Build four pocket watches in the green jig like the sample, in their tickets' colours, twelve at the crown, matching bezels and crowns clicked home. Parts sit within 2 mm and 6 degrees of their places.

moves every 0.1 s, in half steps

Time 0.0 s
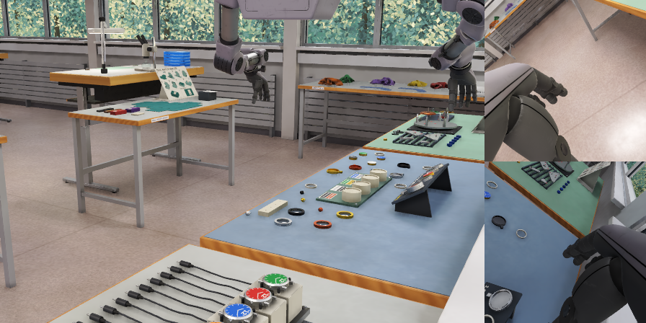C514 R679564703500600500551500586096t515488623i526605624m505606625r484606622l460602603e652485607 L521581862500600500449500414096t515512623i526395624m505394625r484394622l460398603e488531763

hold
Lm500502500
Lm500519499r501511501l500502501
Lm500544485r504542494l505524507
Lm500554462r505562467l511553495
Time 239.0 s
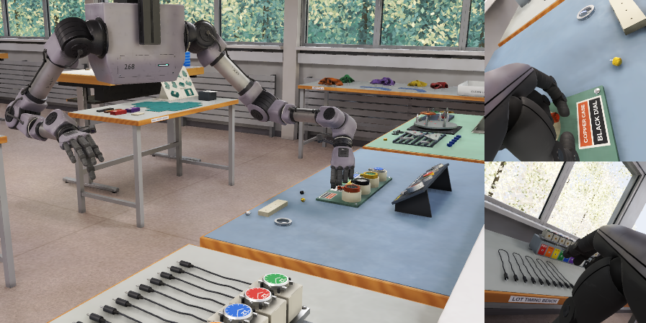C514 R403592601546578458533441426096t515488623i526605624m505606625r484606622l460602603e318574698 L580631685501600500518500598009t515471609i522437610m505456574r489460566l473462560e521573753

L511502495
L513498493
L515498493
L519498490
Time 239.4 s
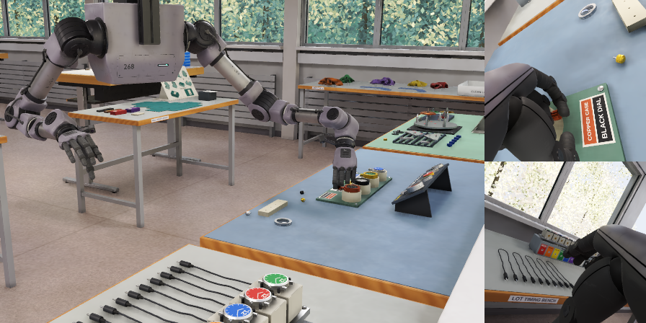C514 R402592601546578458534441426096t515488623i526605624m505606625r484606622l460602603e318574698 L582631685500600500518500598009t515471609i522437609m505456574r489460566l473462560e522572750

L523498488
L527496489
L529494489
L531492491
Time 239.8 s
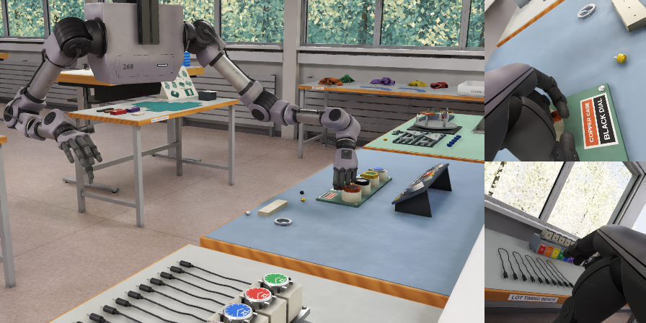C514 R401592601545579458534441426096t515488623i526605624m505606625r484606622l460602603e318574698 L582632684499600500520501598007t515471609i522440608m505456574r489460566l473462560e522571747

Li500496503
L527490495i500495504
L520492498i500494504
L510492503
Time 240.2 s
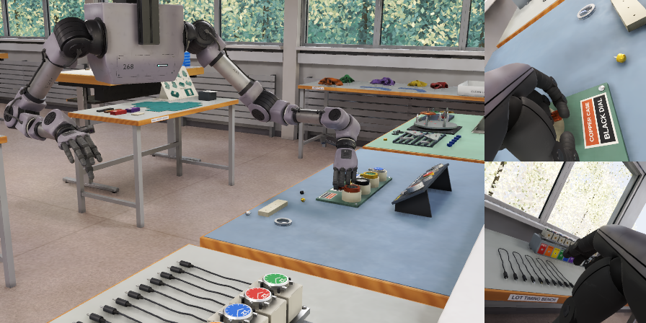C514 R402592601546579458534441426096t515488623i526605624m505606625r484606622l460602603e318574698 L582632684500600499520501598008t515470609i522439609m505456574r489460566l473462560e522572748

L501494506i500494503
L493496505
L488498503
L484500496i500499500
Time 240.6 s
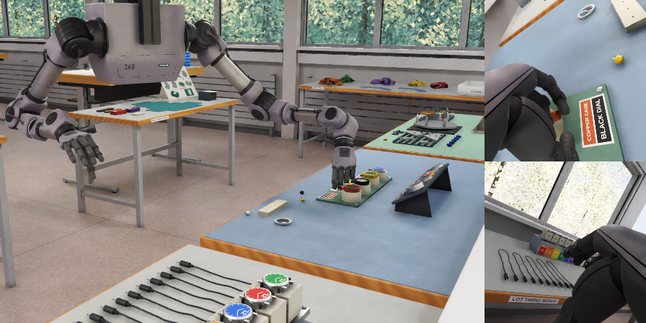C514 R403592601546578458533441426096t515488623i526605624m505606625r484606622l460602603e318574698 L581631685501600500518500598011t515470609i523433612m505456574r489460566l473462560e521573753

L485502489i500503499
L494502481i500504498
L508502477
L518500478
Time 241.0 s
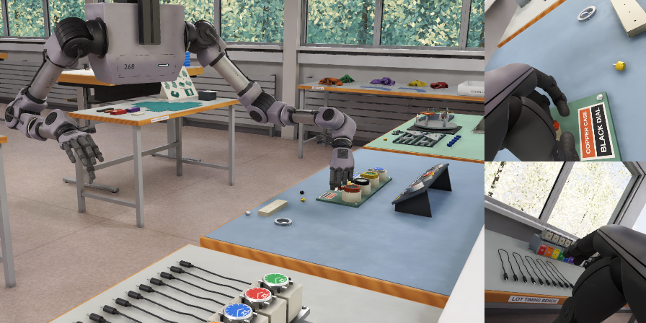C514 R402592601546578458533441426096t515488623i526605624m505606625r484606622l460602603e318574698 L580631682500600500518500598009t515471609i522436610m505456574r489460566l473462560e520574750

L520500484
L513502491
L506502497
hold
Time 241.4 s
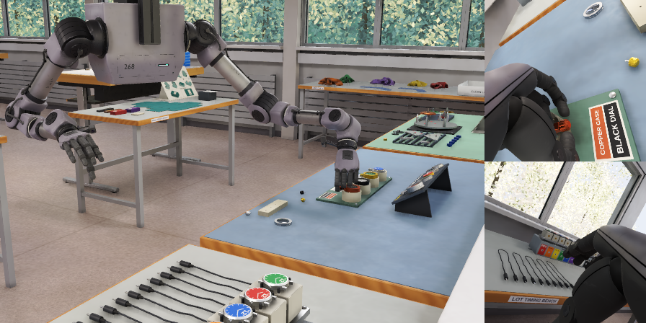C514 R403592601546578458533441426096t515488623i526605624m505606625r484606622l460602603e318574698 L582631679500600500518500598009t515471609i522437610m505456574r489460566l473462560e521573744

hold
hold
Lt500498500i500504500
Lt500496500i499505500
Li499505500
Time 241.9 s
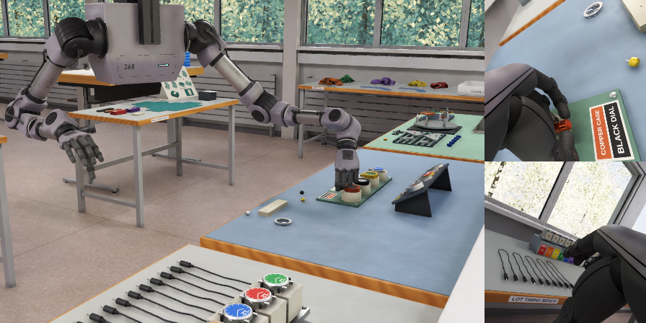C514 R403592601546578458533441426096t515488623i526605624m505606625r484606622l460602603e318574698 L583631679501600500518500598004t515468609i522441610m505456574r489460566l473462560e521573744

Lt500497500i499505500
Lt500502500i499505500
Lt500500499i500501499
Lt501497498i500502498m500500499r500500499l500500499
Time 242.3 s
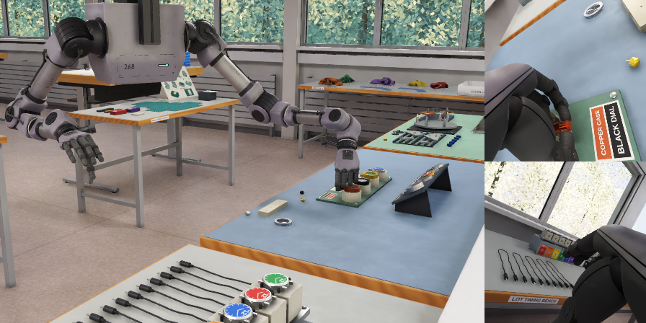C514 R403592601546578458533441426096t515488623i526605624m505606625r484606622l460602603e318574698 L583631679501600500518500598003t515469609i522444610m505456574r489460566l473462560e521573744

Lt501494497i500503497m500500497r500500497l500500497
hold
L496500502t501495498i500505498m500500497r500500497l500500498
L494500503t501495499m500500497r500500497l500500498
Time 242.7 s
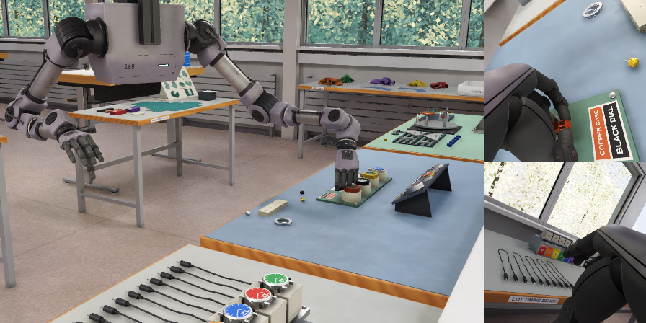C514 R403592601546578458533441426096t515488623i526605624m505606625r484606622l460602603e318574698 L582631679501600500518500598002t515467608i522444609m505456570r489460562l473462556e521573745

L493500505m500500497l500500498
Lm500500497r500500497l500500498
L496502504
Lm500500497r500499497l500499498
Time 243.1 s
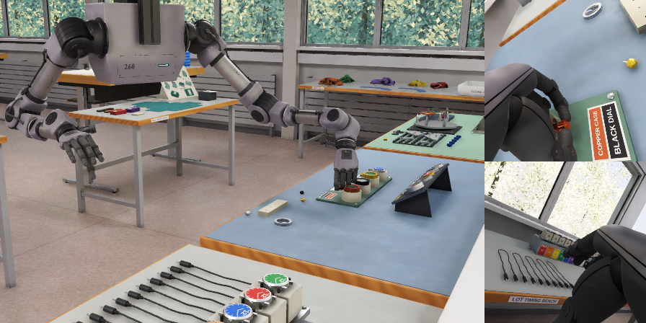C514 R403592601546578458533441426096t515488623i526605624m505606625r484606622l460602603e318574698 L582631680501600500518500598001t514466608i522444610m505456566r489460559l473462554e521573746

hold
Lm500500497l500499498
Lt501498499i500503499m500500499l500500499
Lt501500500i500501500m500500502r500501501l500501501
Lt500501500i500499500m500500502
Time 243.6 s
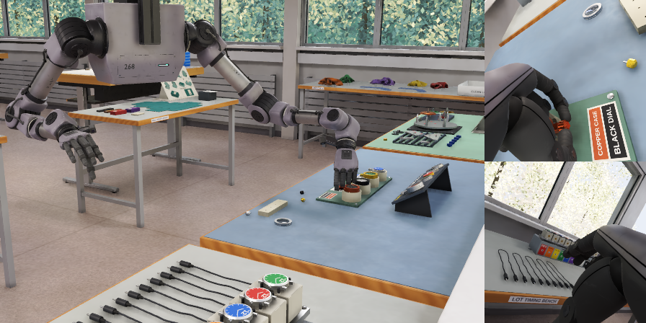C514 R403592601546578458533441426096t515488623i526605624m505606625r484606622l460602603e318574698 L582631680501600500518500598002t514467608i522444610m505456564r488459557l473462552e521573746

Lt500501500r500500501
Lt500501500i500499500
Lt500502500i500499500
Lt500505500i500495500m500500501
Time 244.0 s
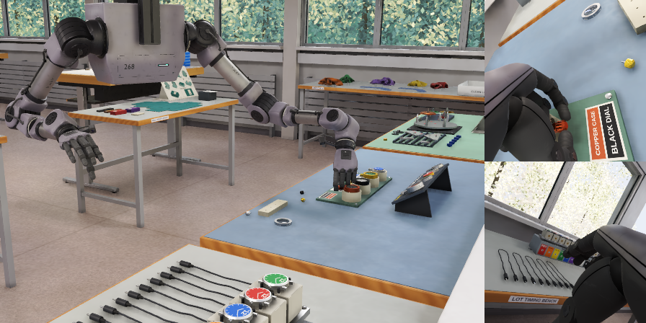C514 R403592601546578458533441426096t515488623i526605624m505606625r484606622l460602603e318574698 L581631680500600500518500598005t514469608i522442610m505456566r488459558l473462553e521573746

Lt501505500i501493499m500500504r500501504l500500503
Lt501502500m500500506r500501506l500500504
Li500498500m500500506r500500506l500500504
Lm500500504l500500503
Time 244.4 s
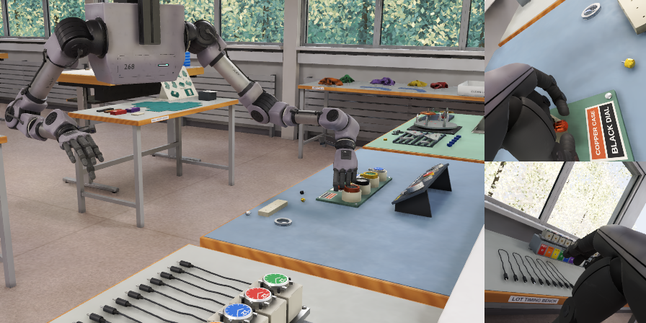C514 R403592601546578458533441426096t515488623i526605624m505606625r484606622l460602603e318574698 L581631680501600500518500598011t515472608i522436609m505456572r489460564l473462558e521573746

Lr500500502
L500496500m500500501
L500488500m500500501
L498478500
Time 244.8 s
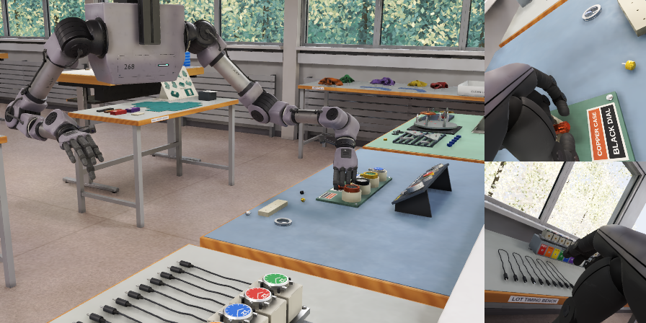C514 R403592601546578458533441426096t515488623i526605624m505606625r484606622l460602603e318574698 L581630680501600500518500598011t515472608i522436610m505456574r489460566l473462559e521573747

L498470502
L502466500
L511464495
L515468489
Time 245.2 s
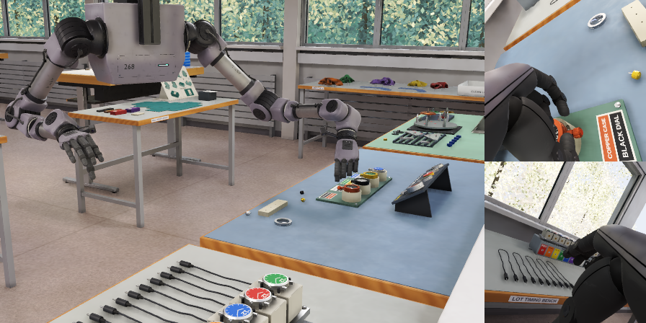C514 R403592601546578458533441426096t515488623i526605624m505606625r484606622l460602603e318574698 L583622679501600500518500598011t515472608i522436610m505456574r489460566l473462559e522571749

L515476491
L508486497
L504494498
hold
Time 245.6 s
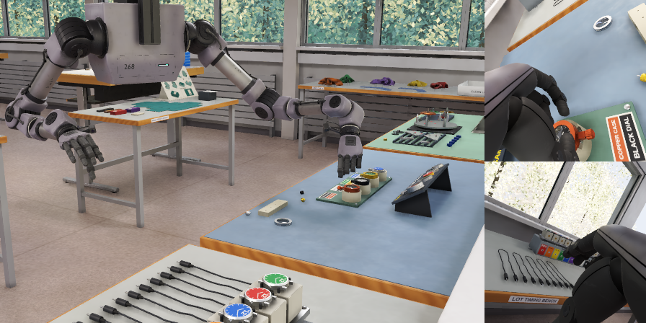C514 R403592601546578458533441426096t515488623i526605624m505606625r484606622l460602603e318574698 L584620679501600500518500598011t515472608i522436610m505456574r489460566l473462559e524570747

hold
hold
L493500491t500503500i500496500
L482500480t501507500i501493500
L467500465t500510502i501490500
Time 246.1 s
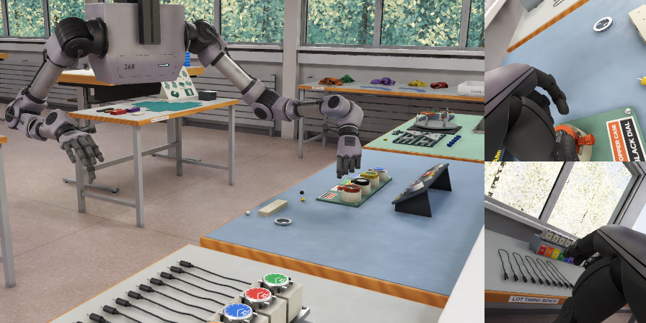C514 R403592601546578458533441426096t515488623i526605624m505606625r484606622l460602603e318574698 L582620676501600500518500598016t515475608i523432610m505456574r489460566l473462559e523571746

L453500449t500511501i501490501
L438500430t500510505i501490505
L430500419
L424500412
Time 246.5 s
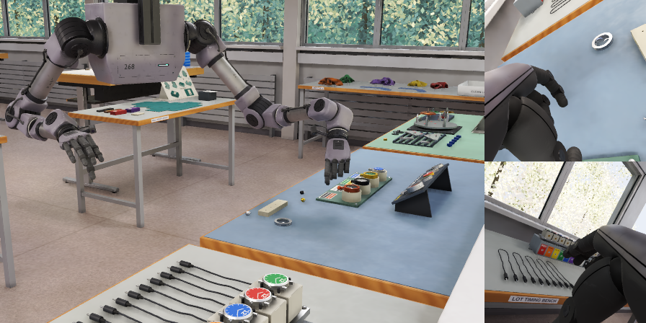C514 R403592601546578458533441426096t515488623i526605624m505606625r484606622l460602603e318574698 L572620665501600500518500598033t515487612i524420613m505456574r489460566l473462559e515578737

L422500414
L420500412
L422500412500502502500
L424500414
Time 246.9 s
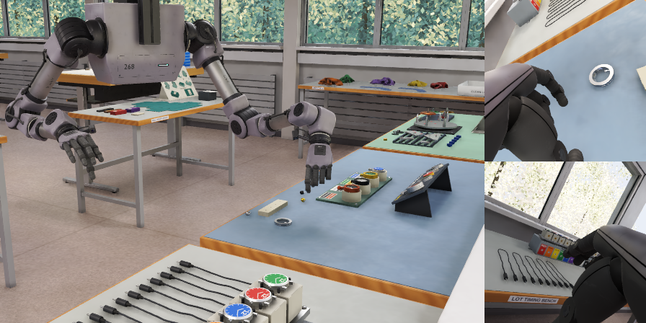C514 R402592601546578458533441426096t515488623i526605624m505606625r484606622l460602603e318574698 L553620643500600500518500598036t515488614i524419615m505456574r489460566l473462559e503583721

L426502416
L435510427
L446520438
L464524458
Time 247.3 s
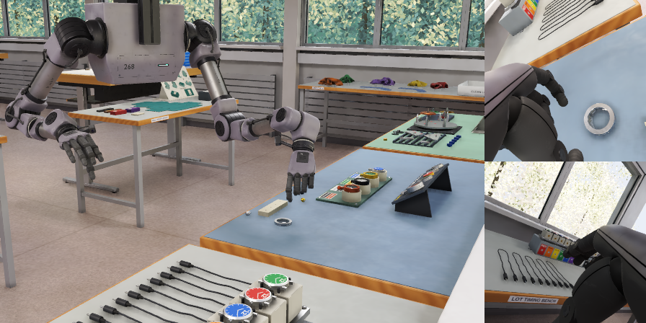C514 R402592601546578458533441426096t515488623i526605624m505606625r484606622l460602603e318574698 L539622627500600500518500598036t515488614i524419615m505456574r489460566l473462559e490583707

L478520476
L491510491
L498504498
hold
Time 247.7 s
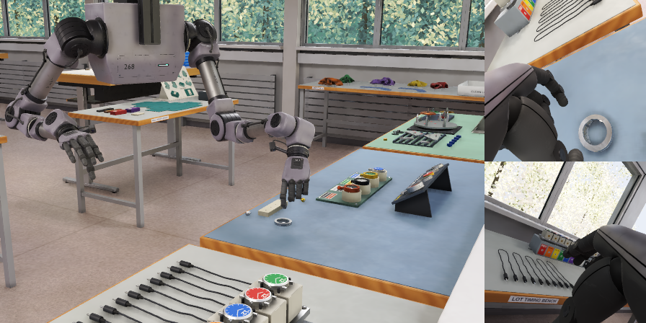C514 R403592601546578458533441426096t515488623i526605624m505606625r484606622l460602603e318574698 L536625624500600500519500598036t515488614i524419615m505456574r489460566l473462559e488583705

hold
L494520499
L488542499
L484552500
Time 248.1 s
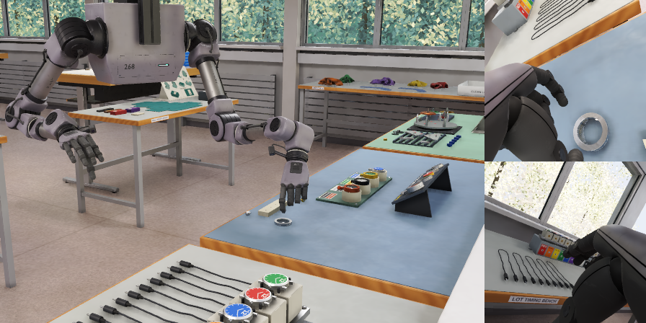C514 R403592601546578458533441426096t515488623i526605624m505606625r484606622l460602603e318574698 L535629624500600500519500598036t515488614i524419615m505456574r489460566l473462559e487584705

L486548501
L490538499500500498500
L496524500
L500514500
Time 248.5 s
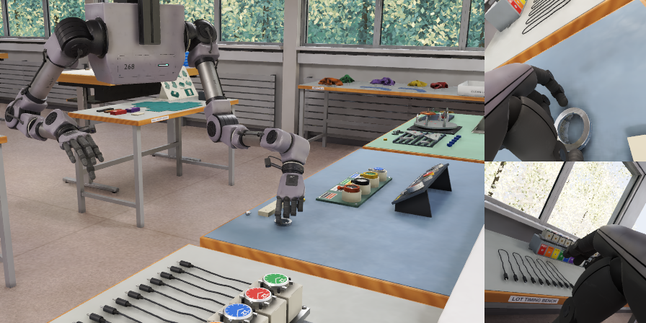C514 R403592601546578458533441426096t515488623i526605624m505606625r484606622l460602603e318574698 L532637623500600500519500598036t515488614i524419615m505456574r489460566l473462559e485584705

L502508500
hold
hold
Lt500498498i500502498
Lt500495495i500505495
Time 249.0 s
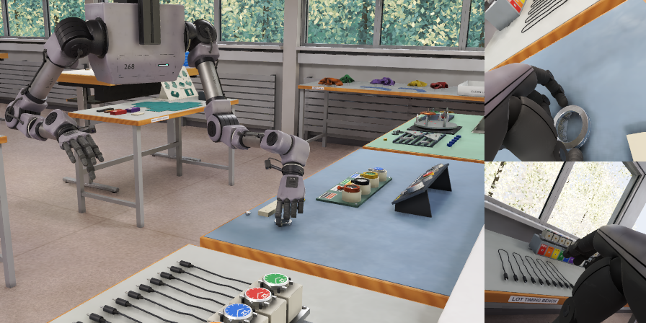C514 R403592601546578458533441426096t515488623i526605624m505606625r484606622l460602603e318574698 L533638623500600500519500598035t516488613i524420614m505456574r489460566l473462559e485584705

hold
Lt500496497i500504498
Lt500496499i500504500
Lt500500501i500502499
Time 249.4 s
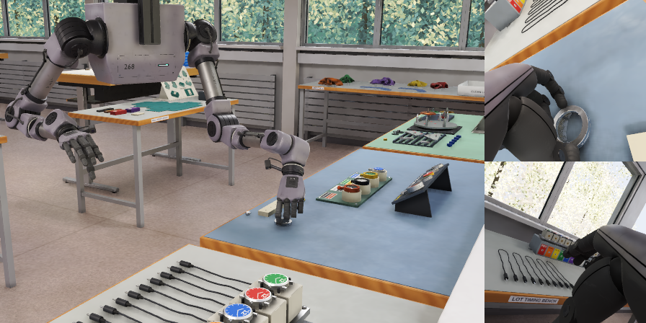C514 R403592601546578458533441426096t515488623i526605624m505606625r484606622l460602603e318574698 L533638623500600500519500598028t515484609i524424610m505456574r489460566l473462559e485584705

Lt500497500i500504498m500500498r500499499l500500499
Lm500500497r500500497l500500498
Lt501496499i500504499m500500497r500500497l500500497
Lm500500497r500500497
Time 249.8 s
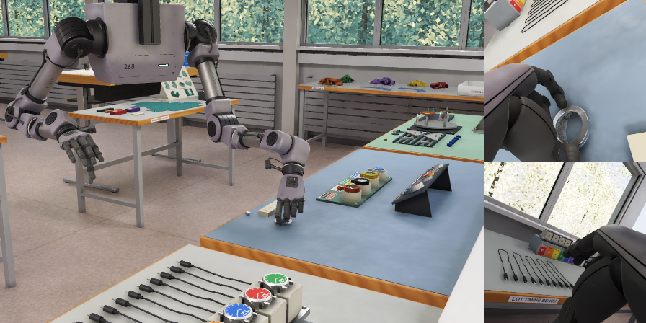C514 R403592601546578458533441426096t515488623i526605624m505606625r484606622l460602603e318574698 L533638623500600500519500598028t515484609i524425609m505456571r489460563l473462556e485584705

Lt501495499i500505499m500500497r500499498l500499498
Lt500494499i499506499m500500497r500499498l500499498
hold
Lt500493499i499507498m500500497r500499497l500499498
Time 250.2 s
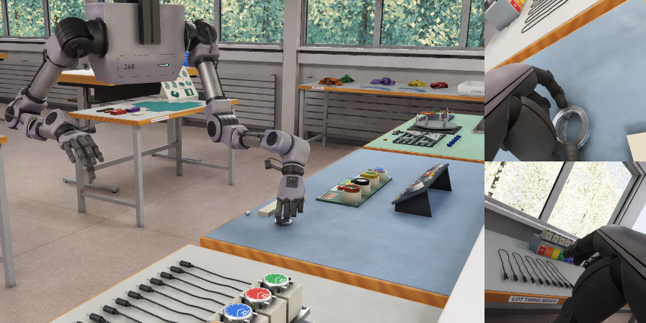C514 R403592601546578458533441426096t515488623i526605624m505606625r484606622l460602603e318574698 L533638623500600500519500598028t515484609i523425610m505456568r488459561l473461554e485584705

L500496500t501492498i499508497m500500497l500499498
L500490500
L500480500m500499498r500499498l500499498
L502472502
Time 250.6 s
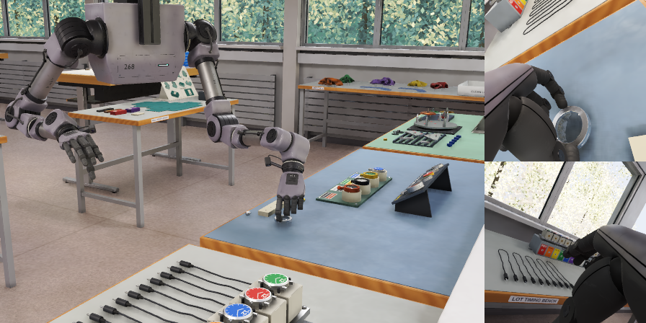C514 R403592601546578458533441426096t515488623i526605624m505606625r484606622l460602603e318574698 L532635624500600500519500598028t515484609i523425610m505456564r488458557l472460552e485584705

L509458509500496500500
L518448522500488500500
L534446541500480500500
L551454559500472502500
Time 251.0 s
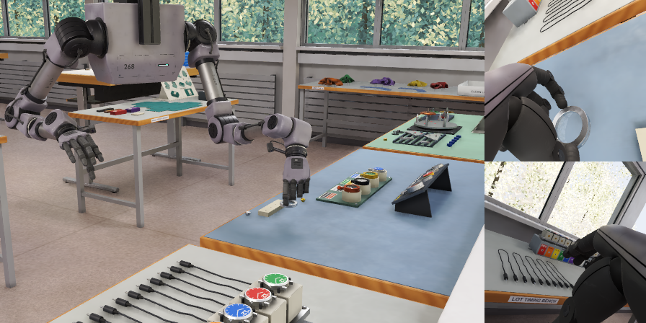C514 R403592601546578458533441426096t515488623i526605624m505606625r484606622l460602603e318574698 L536626628501600500510500599029t515484609i523425610m505455564r488457557l472460551e486586710

L567472577500462502500
L576488590502456500500
L579498598502454500500
L581500598500454500500
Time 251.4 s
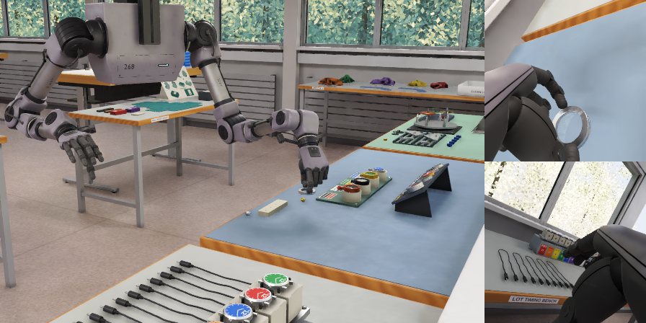C514 R403592601546578458533441426096t515488623i526605624m505606625r484606622l460602603e317574698 L554622650500600500475500597029t515484609i523425610m505455564r488457557l472460551e493589727

L583500596500452500500
L581500594500452500500
L581500596500454498500
L581500596500454498500
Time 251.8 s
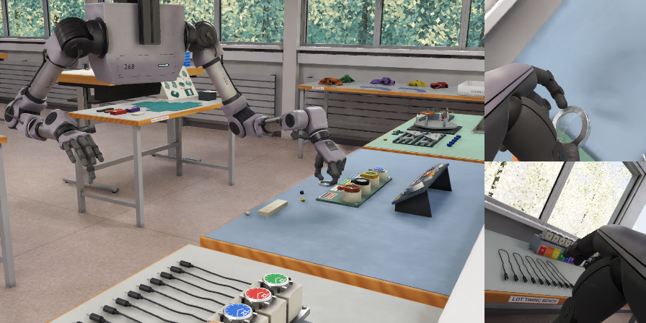C514 R403592601546578458533441426096t515488623i526605624m505606625r484606622l460602603e317574698 L572622671500600500443500582029t515484609i523425610m505455564r488457557l472460551e502586746

L581500596500452500500
L581500596500452500500
L579500596500454500500
L577502594500454500500
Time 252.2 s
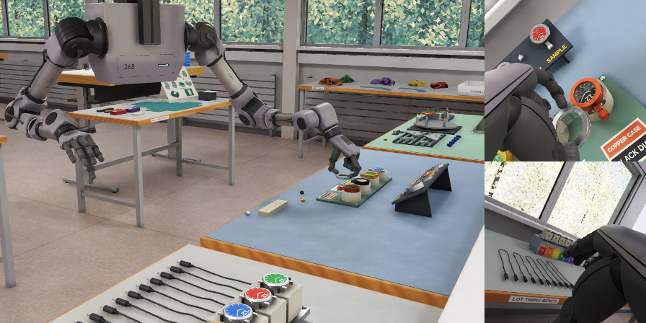C514 R403592601546578458533441426096t515488623i526605624m505606625r484606622l460602603e317574698 L589622692499600500418500557029t515484609i523425610m505455564r488457557l472460551e510579762

L579502594502452498500
L581500594502452498500
L581500594500454498500
L581500596500454498500
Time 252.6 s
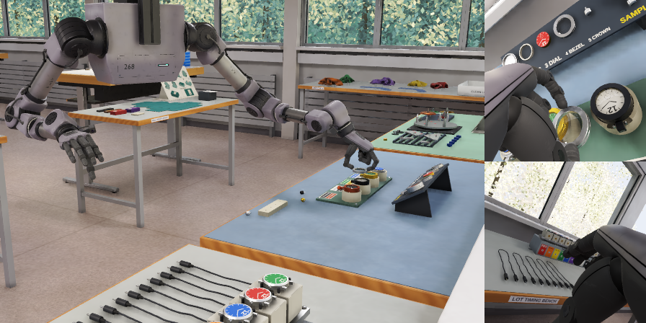C514 R403592601546578458533441426096t515488623i526605624m505606625r484606622l460602603e317574698 L607622713500600500403500525029t515484609i523425610m505455564r488457557l472460551e517572768

L579500594500454500500
L577498592500454500500
L567498579502460498500
L556500566502466498500
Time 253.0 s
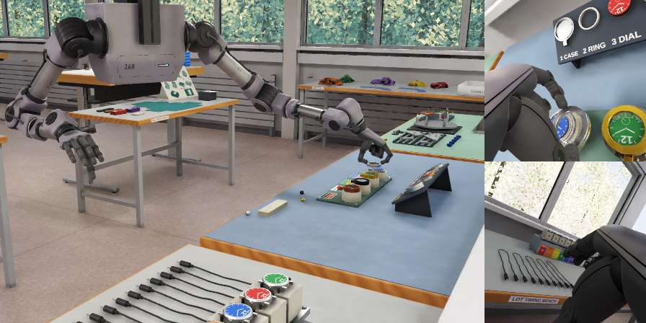C514 R403592601546578458533441426096t515488623i526605624m505606625r484606622l460602603e318574698 L623622732500600500400500493029t515484609i523425610m505455564r488457557l472460551e523566766

L538502546502476500500
L522502524502486500500t502491498i499509497m500500499r500500499
L509502511
L502502502
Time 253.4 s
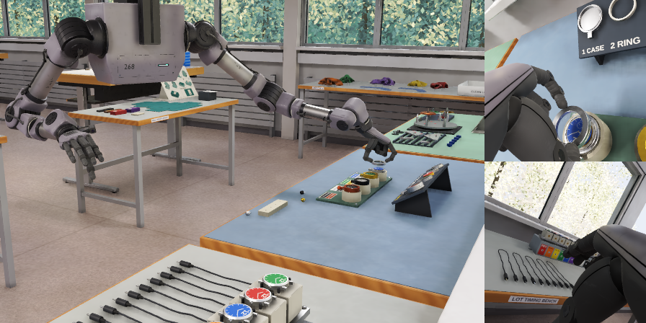C514 R403592601546578458533441426096t515488623i526605624m505606625r484606622l460602603e318574698 L627622737500600500401500483029t516484609i523425610m505455563r488457556l472460551e526565762

hold
hold
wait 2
L500510498
L502518500
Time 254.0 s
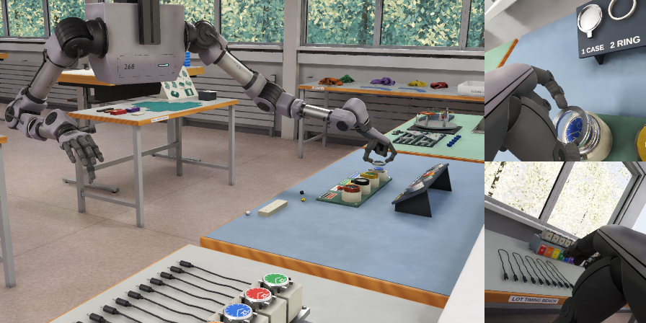C514 R403592601546578458533441426096t515488623i526605624m505606625r484606622l460602603e318574698 L627623737500600500401500484029t516484609i523425610m505455563r488457556l472460551e526565761

L500518500
L500512500
L500510500
L502510500
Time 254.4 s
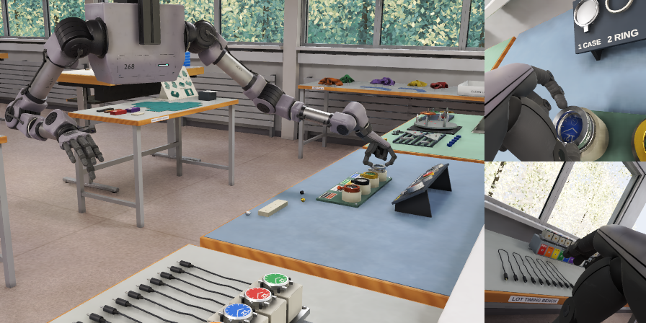C514 R403592601546578458533441426096t515488623i526605624m505606625r484606622l460602603e318574698 L627626737500600500401500484029t516484609i523425610m505455563r488457556l472460551e526566759

L500508500
L500504500
hold
hold
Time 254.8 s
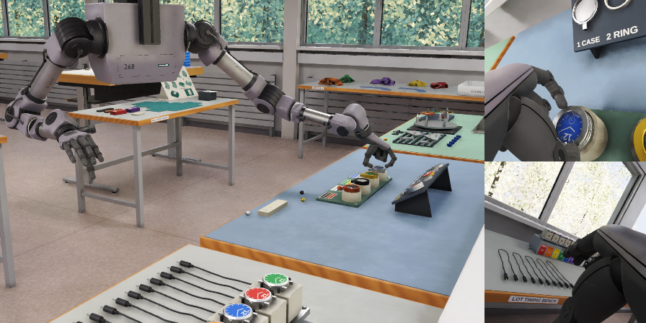C514 R403592601546578458533441426096t515488623i526605624m505606625r484606622l460602603e318574698 L628627737500600500401500484029t516484609i523425610m505455563r488457556l472460551e526566758

L498502498t501488497i499511496
L498504498t502479494i498519492m500500501r500500501l500501501
L496510498t503471490i498527486
L496516500t504472490i498526487
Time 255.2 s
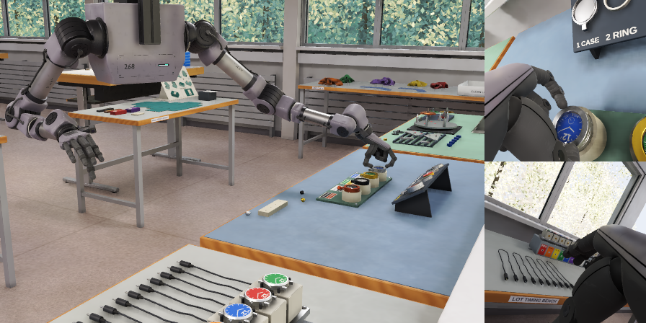C514 R403592601546578458533441426096t515488623i526605624m505606625r484606622l460602603e318574698 L628627737500600500401500484028t515483609i523425610m505455563r488457556l472460552e525567758

L492524501t504475492i498523489m500500499l500499499
L490532501t504478493i498521491r500500499
L488538501t502480494i498520492
L486544501t502480495i498519493
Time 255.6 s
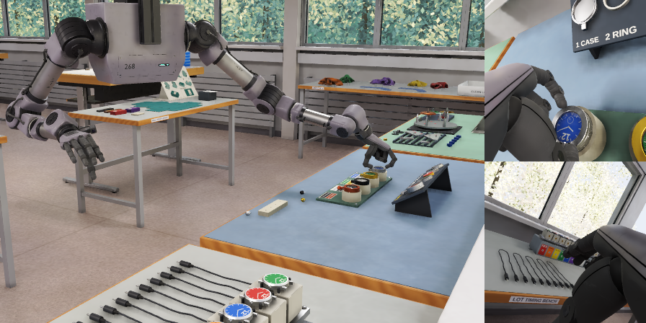C514 R403592601546578458533441426096t515488623i526605624m505606625r484606622l460602603e318574698 L628628737501600500401501484029t514484608i524424609m505455563r488457556l472460551e525567758

hold
Lt503476494i498523491
Lt504471492i498526488
Lt504471491
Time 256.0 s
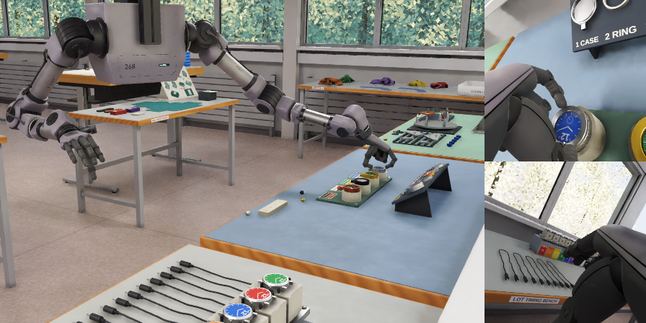C514 R403592601546578458533441426096t515488623i526605624m505606625r484606622l460602603e318574698 L628628737500600500401500484029t513484608i524425608m505455563r488457556l472460551e525567758

Li498527487
L490530501t505470491
L492518501
L498508502t505471491i498526488
